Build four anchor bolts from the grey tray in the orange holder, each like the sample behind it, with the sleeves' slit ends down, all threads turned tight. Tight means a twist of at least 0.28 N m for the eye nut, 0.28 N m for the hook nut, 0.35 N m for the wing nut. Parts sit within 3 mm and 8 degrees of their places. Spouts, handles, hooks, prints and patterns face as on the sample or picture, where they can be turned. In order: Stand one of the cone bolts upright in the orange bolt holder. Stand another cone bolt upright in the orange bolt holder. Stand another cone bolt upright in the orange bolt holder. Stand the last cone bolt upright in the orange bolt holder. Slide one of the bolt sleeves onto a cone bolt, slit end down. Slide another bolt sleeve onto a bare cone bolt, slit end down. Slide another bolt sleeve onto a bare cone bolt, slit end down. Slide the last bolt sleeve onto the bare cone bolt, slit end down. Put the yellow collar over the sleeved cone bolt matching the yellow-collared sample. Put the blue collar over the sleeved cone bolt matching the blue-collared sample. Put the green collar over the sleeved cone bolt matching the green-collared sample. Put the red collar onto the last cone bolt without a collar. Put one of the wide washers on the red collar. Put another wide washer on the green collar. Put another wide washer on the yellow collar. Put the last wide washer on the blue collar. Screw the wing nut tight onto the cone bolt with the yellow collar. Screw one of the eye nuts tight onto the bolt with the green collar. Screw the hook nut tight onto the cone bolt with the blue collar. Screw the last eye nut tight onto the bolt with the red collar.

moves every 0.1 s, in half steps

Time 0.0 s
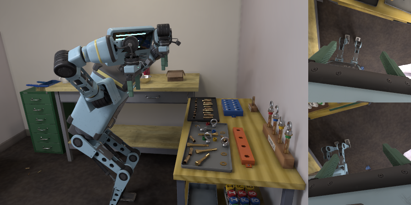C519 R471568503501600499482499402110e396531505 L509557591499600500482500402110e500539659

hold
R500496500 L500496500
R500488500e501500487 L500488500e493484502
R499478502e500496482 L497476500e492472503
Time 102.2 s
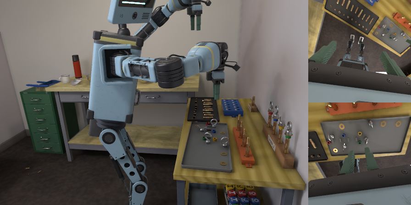C519 R565580502501600500492500400026e509536451 L556505596500600500510500401110e507483646

hold
R500500500
hold
hold
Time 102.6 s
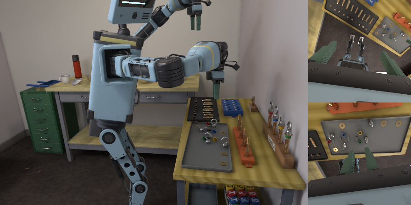C519 R565580503500600500492500400026e509536451 L556505596500600500510500401110e507483646

R500518500499502502505
R500542500499504502500
R501572498500508500500
R500594497500510500500
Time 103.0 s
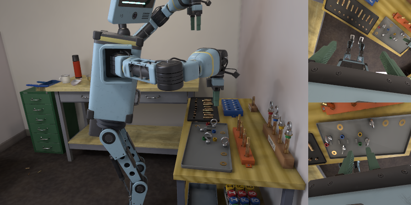C519 R565591502500600500488500401031e509539451 L556505596500600500510500401110e507483646

R500608497500512500500
R500610497500512500500e499530502
R501608498500512500500
R500600500500512497500
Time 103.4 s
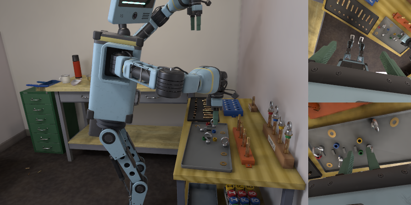C519 R565614502499600499479499402031e509547451 L556505596500600500510500401110e507483646

R498580499500510497500
R498554499500506500500
R500526500
R500508500
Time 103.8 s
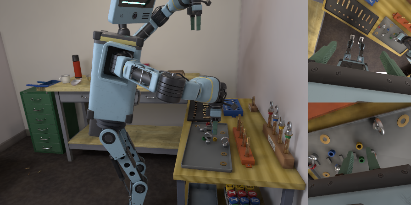C519 R565624502500600499476499403031e509552452 L556505596500600500510500401110e507483646

R500500500
hold
R500502500
R500512500501502498500
R503524500
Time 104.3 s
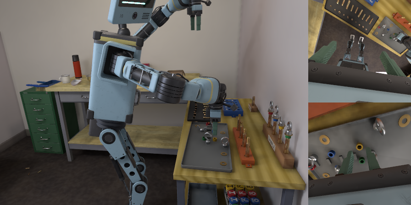C519 R565626502500600500475500403031e509552452 L556505596500600500510500401110e507483646

R503536500
R500542500500502500500
R500536500
R500524500
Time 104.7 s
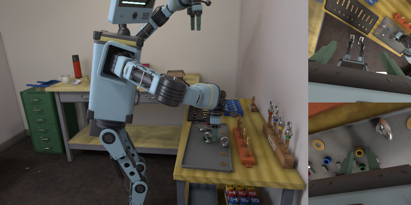C519 R565634502500600500474500403031e510555454 L556505596500600500510500401110e507483646

R502512501
R500504500
hold
hold
R500500500500500500495
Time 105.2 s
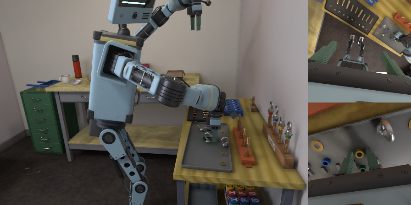C519 R565635502500600500474500403031e510556454 L556505596500600500510500401110e507483646

hold
R500500500500500500495
R500500500500500500495
hold
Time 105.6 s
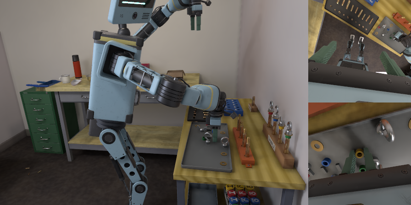C519 R565635502500600500474500403021e510556454 L556505596500600500510500401110e507483646

R500500500500500500495
hold
R500500500500500500495
hold
R500500500500500500495
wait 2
R501480498
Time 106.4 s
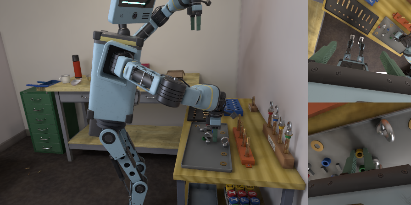C519 R565635502500600500474500403018e510556454 L556505596500600500510500401110e507483646

R507458492e499476492
R527436476
R545428457
R556422445
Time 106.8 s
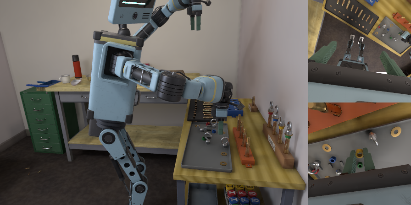C519 R572620495501600500474500403018e510551453 L556505596500600500510500401110e507483646

R557422444
R556424445
R558424447
R559424445
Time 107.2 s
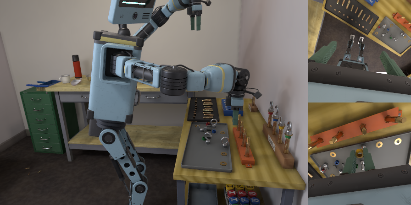C519 R584604483500600500474500403018e512545454 L556505596500600500510500401110e507483646

R556430448
R537470464
R519510482e509496511
R505520494
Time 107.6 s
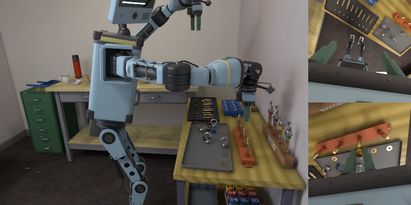C519 R591599477500600500474500403018e516543458 L556505596500600500510500401110e507483646

hold
hold
hold
R502514501
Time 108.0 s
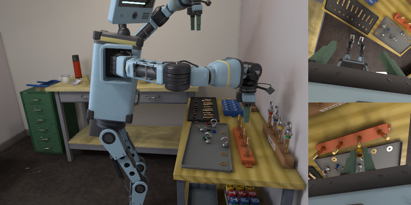C519 R591600477500600500474500403018e516542458 L556505596500600500510500401110e507483646

R502530501
R502540501
R502538501
R499532502
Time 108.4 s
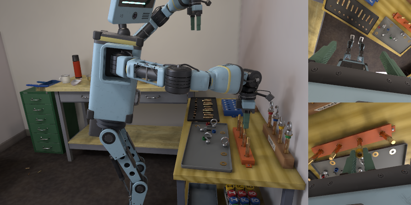C519 R591608477500600500474500403018e517546459 L556505596500600500510500401110e507483646

R500522500
R500510500
hold
hold
hold
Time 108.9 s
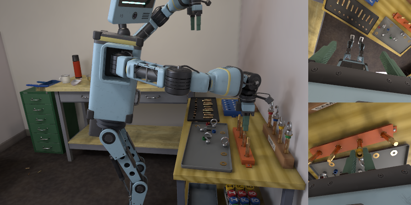C519 R591610477500600500474500403018e517547459 L556505596500600500510500401110e507483646

R500510500
R500518500
R500524500
R500520500
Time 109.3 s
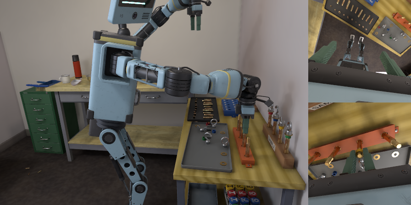C519 R591614477500600500474500403018e517548459 L556505596500600500510500401110e507483646

R500514500
hold
hold
hold
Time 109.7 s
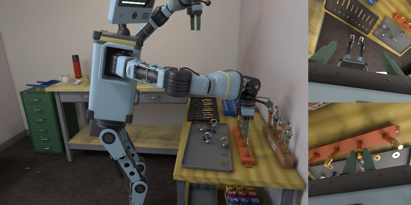C519 R591614477500600500474500403018e517549459 L556505596500600500510500401110e507483646

R500502500500500500513
hold
hold
hold
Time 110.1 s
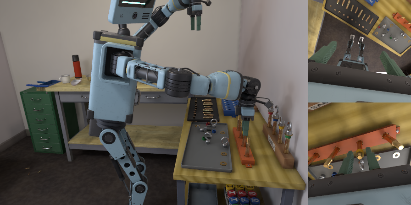C519 R591615477500600500474500403031e517549459 L556505596500600500510500401110e507483646

R500496500
R500482500
R499466504
R489458528
